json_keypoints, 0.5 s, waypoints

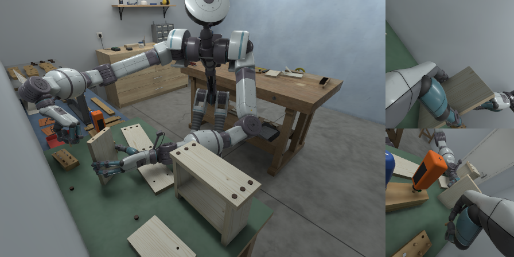R 858 -423 139, 27 0 -96, -3 100 -1, 0, tips 24 45 133, 27 70 135, 9 54 85. L 858 -236 119, -1 -100 2, -100 1 -1, 106, tips 22 2 154, 29 -125 155, 5 -124 155. Base. Camera 1363 277 646, -81 -24 -53, -28 96 0
{"right": {"points": [825.8, -422.4, 255.0, 858.5, -432.5, 139.6, 857.9, -412.5, 139.4], "thumb": [23.8, 45.3, 132.7], "index": [27.2, 69.8, 135.2], "middle": [8.5, 54.0, 85.1]}, "left": {"points": [858.7, -115.6, 117.1, 794.4, -235.0, 118.9, 920.9, -236.1, 119.6], "thumb": [21.8, 2.2, 153.9], "index": [29.4, -125.2, 154.9], "middle": [5.1, -123.9, 155.1]}, "base": [0.0, 0.0, 0.000]}

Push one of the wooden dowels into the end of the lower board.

{"right": {"points": [847.1, -327.8, 353.3, 877.5, -343.0, 237.8, 880.5, -323.3, 237.7], "thumb": [24.0, 47.5, 131.9], "index": [27.3, 69.0, 134.6], "middle": [8.5, 54.0, 85.0]}, "left": {"points": [858.4, -115.2, 117.7, 801.5, -234.8, 120.2, 913.5, -235.6, 119.8], "thumb": [23.8, -42.8, 152.9], "index": [29.3, -101.1, 158.9], "middle": [6.1, -105.9, 155.1]}, "base": [-0.1, 0.0, -0.001]}
